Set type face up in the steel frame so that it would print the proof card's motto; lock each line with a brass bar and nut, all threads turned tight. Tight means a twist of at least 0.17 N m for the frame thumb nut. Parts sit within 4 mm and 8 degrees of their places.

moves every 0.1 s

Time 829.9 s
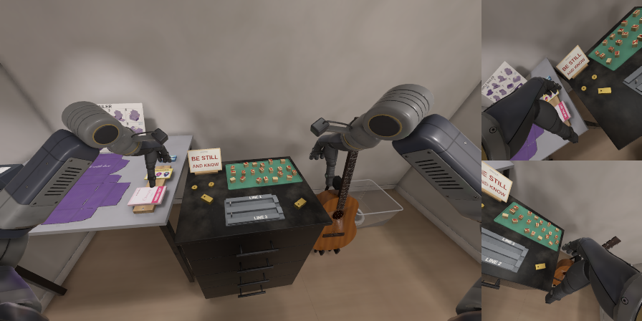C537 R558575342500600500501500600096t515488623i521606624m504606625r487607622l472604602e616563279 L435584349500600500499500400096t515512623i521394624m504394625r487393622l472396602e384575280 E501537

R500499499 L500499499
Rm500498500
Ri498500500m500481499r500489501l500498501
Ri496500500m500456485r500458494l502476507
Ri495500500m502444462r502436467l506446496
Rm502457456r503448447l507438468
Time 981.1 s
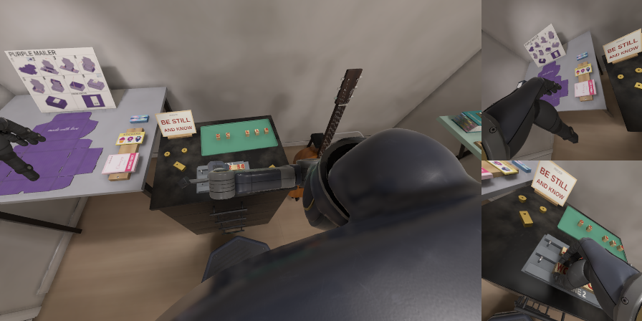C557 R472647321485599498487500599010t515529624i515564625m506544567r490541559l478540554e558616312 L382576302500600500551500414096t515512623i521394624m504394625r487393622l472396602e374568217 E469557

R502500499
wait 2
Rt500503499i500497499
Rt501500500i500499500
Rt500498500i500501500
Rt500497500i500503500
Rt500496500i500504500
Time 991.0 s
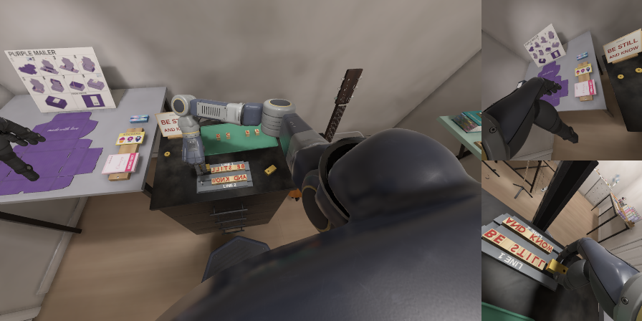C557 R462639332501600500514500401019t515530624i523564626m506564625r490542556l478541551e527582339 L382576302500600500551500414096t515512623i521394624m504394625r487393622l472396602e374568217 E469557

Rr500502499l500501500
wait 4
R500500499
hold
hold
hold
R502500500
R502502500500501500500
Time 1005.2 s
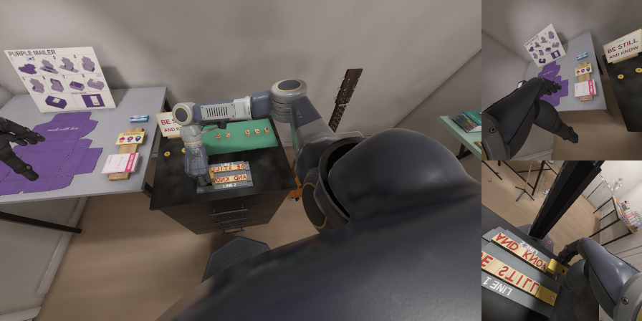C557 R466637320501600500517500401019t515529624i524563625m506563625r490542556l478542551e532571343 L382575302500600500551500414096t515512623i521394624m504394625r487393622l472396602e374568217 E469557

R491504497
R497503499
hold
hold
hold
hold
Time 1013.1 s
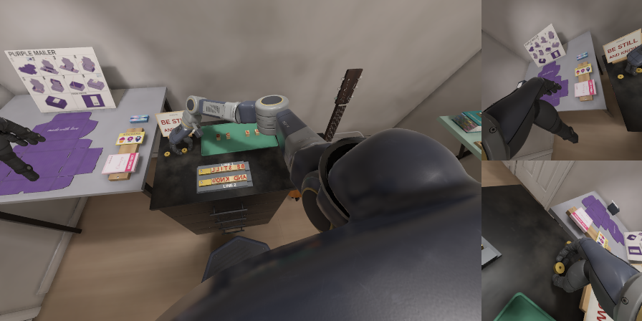C557 R434652362500600500407500465026t515525624i524567625m506567625r490540566l479539559e522579339 L382576302500600500551500414096t515512623i521394624m504394625r487393622l472396602e374568217 E469557

Ri500495500m500495500
Rt500503500i500495500m500495500
Rt500503500i500495500m500495500
Rt500499500i500495500m500494500
Rt500503499i499498499m500498499
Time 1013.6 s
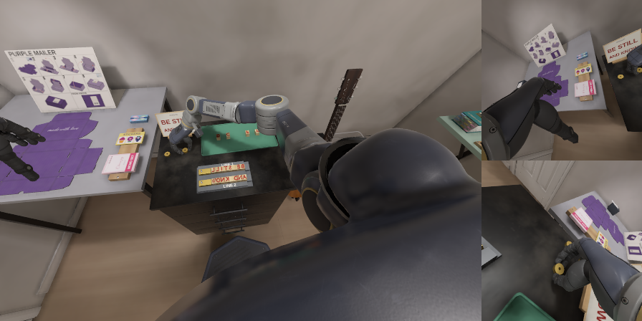C557 R434651362500600500407500465019t515526625i524560626m506560626r490540566l479539559e522579339 L382576302500600500551500414096t515512623i521394624m504394625r487393622l472396602e374568217 E469557

Rt501512497i499496498m500496497r500500498l500500499
R501500499t502522494i498494497m499494496r500500497l501500497
Rt502523493i498491497m499492496
R501498499i498490497m499490496r500500497
R501490499t501520494i498489497r500500497l501500498
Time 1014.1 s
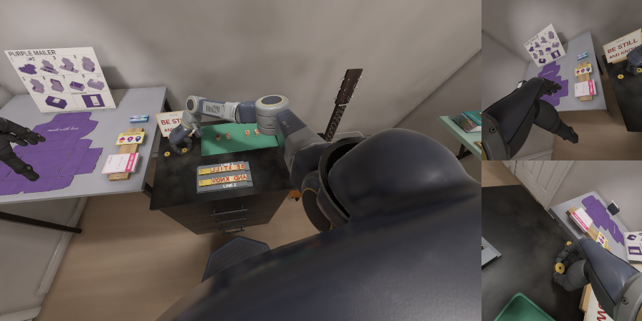C557 R434651362500600500407500465016t516530624i523562625m506561625r490540562l479539556e522579339 L382576302500600500551500414096t515512623i521394624m504394625r487393622l472396602e374568217 E469557

R502480499500499500500t501519494l500500498
R505470495500491500500r500500497l500500498
R509466490500481500500l500500498e497483504
R512474485500472500500t500520493i499489496r500501497l500501498e490486501
R514486482500466500500e482494497
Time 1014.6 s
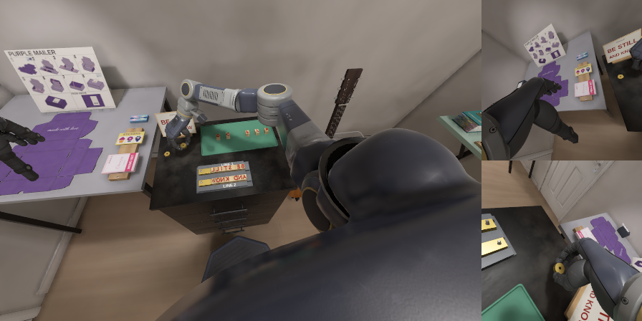C557 R437637358500600500423500436016t515530624i524561625m506561625r491540558l479540553e523572341 L382575302500600500551500414096t515512623i521394624m504394625r487393622l472396602e374568217 E469557

R515494481500464500500e478498495
R516498481500463500500r499501499l500501499e475498494
R516500481499463499500e473498491
R516500481500464499500e475499492
R516500481500464500500r500501499l500501499e478497493
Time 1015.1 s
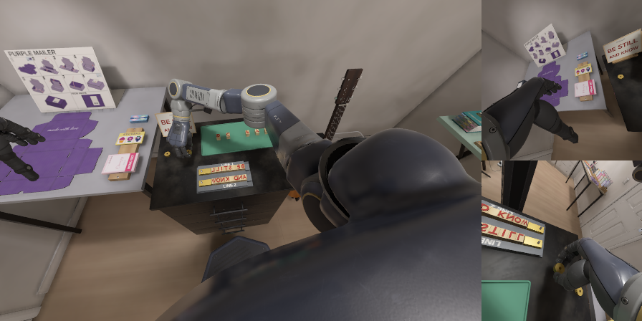C557 R446637348500600500482500402016t514530624i524561625m506561625r490541557l478541552e512571338 L382576302500600500551500414096t515512623i521394624m504394625r487393622l472396602e374568217 E469557

R516499481500463500500
R516499481500463500500
R515500481500464499500
R516500482500464499500
R516501482500464500500e494494498
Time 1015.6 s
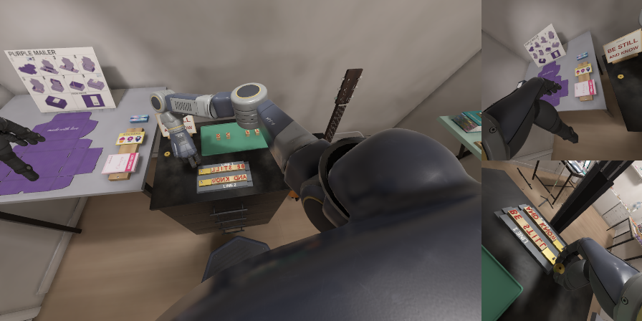C557 R454637338500600500550500413016t514530624i524561625m506561625r490542556l478542551e507569336 L382576302500600500551500414096t515512623i521394624m504394625r487393622l472396602e374568217 E469557

R514502483500467500500e495493499
R513503485500472499500e496496498
R510504489500480500500e497499499
R506504494500487500500
R504504497500494500500
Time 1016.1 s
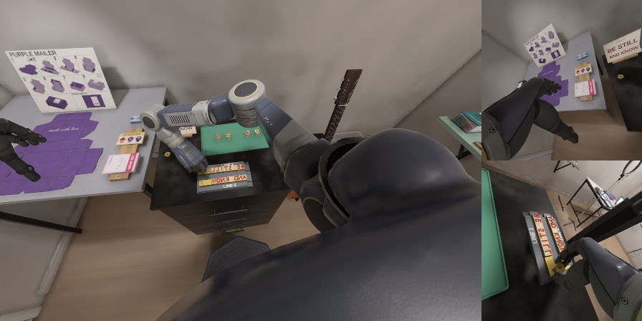C557 R458640332500600500580500440016t514530624i524561625m506561625r490542556l478542551e506567336 L382576302500600500551500414096t515512623i521394624m504394625r487393622l472396602e374568217 E469557

R502503498499498500500t503520494r500501499
hold
R501500499500500500500
hold
hold
hold
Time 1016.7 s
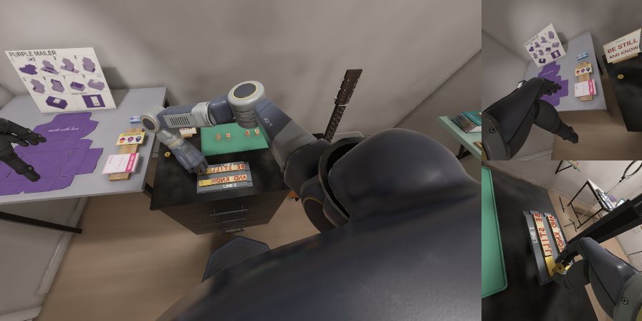C557 R458640332500600500581500441016t515529624i524561625m506561625r490543555l478542551e505568336 L382576302500600500551500414096t515512623i521394624m504394625r487393622l472396602e374568217 E469557

hold
Re502511499
Re503515499
Re503516498
hold
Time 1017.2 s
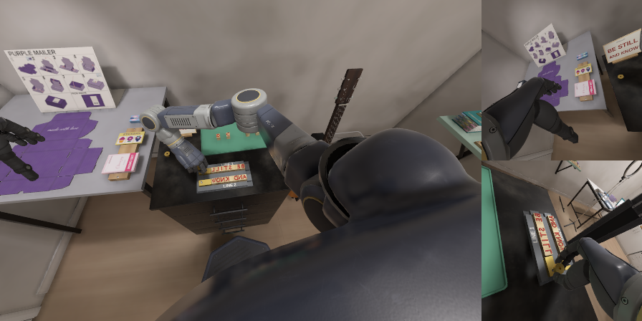C557 R458640332500600499581500441016t515529624i524561625m506561625r490543555l478542551e507573335 L382575302500600500551500414096t515512623i521394624m504394625r487393622l472396602e374568217 E469557

hold
hold
R503500499
R504501498
R503502499
hold
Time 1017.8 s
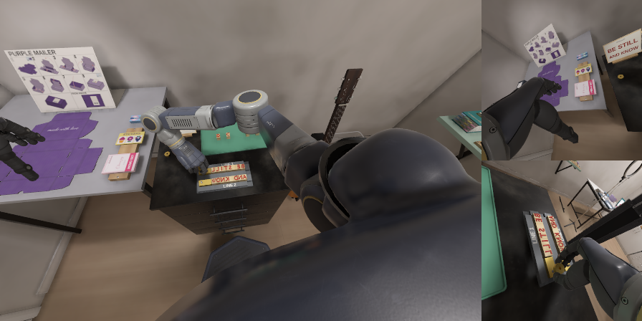C557 R459640332500600500581500441016t515529624i524561625m506561625r490543555l478542551e507574336 L382575302500600500551500414096t515512623i521394624m504394625r487393622l472396602e374568217 E469557

R501502499
R501503499
R502503500
R502503500
hold
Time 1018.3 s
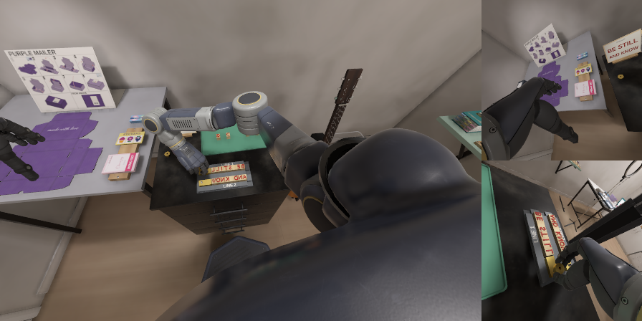C557 R459642332500600500581500441016t515529624i524560625m506560625r490543555l478542551e507574335 L382576302500600500551500414096t515512623i521394624m504394625r487393622l472396602e374568217 E469557

Rt501521493m500491496
hold
hold
R502501499
R502502499
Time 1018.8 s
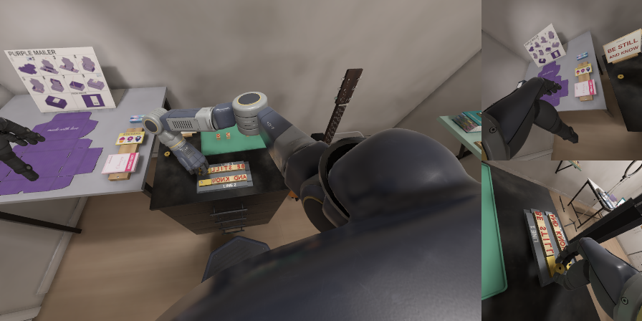C557 R459642332500600500581500441016t515529624i524560625m506561625r490543555l478542551e507575335 L382576302500600500551500414096t515512623i521394624m504394625r487393622l472396602e374568217 E469557

R502502499
R502502499500502500500
R502501499500511500500
R502500499500523500500
R502501498500538500500
